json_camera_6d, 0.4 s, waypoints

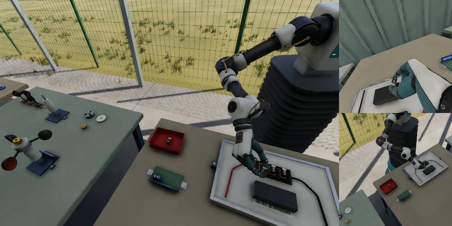R 302 184 514, 58 81 -9, -75 49 -45, 12, tips 15 28 124, 15 65 125, 6 45 63, -10 43 56, -22 42 51. Base. Camera 1442, -7 -73 -68
{"arm": {"position": [0.302, 0.184, 0.514], "rotation": [0.320, -0.327, -0.889, -0.746, 0.491, -0.450], "gripper": 0.012, "thumb": [0.015, 0.028, 0.124], "index": [0.015, 0.065, 0.125], "middle": [0.006, 0.045, 0.063], "ring": [-0.010, 0.043, 0.056], "little": [-0.022, 0.042, 0.051]}, "base": [0.000, 0.000, 0.000]}

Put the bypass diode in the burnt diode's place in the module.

{"arm": {"position": [0.340, 0.180, 0.564], "rotation": [0.630, -0.131, -0.766, -0.542, 0.632, -0.554], "gripper": 0.000, "thumb": [0.016, 0.041, 0.120], "index": [0.017, 0.052, 0.122], "middle": [0.006, 0.045, 0.063], "ring": [-0.010, 0.043, 0.055], "little": [-0.022, 0.042, 0.051]}, "base": [0.000, 0.000, 0.000]}
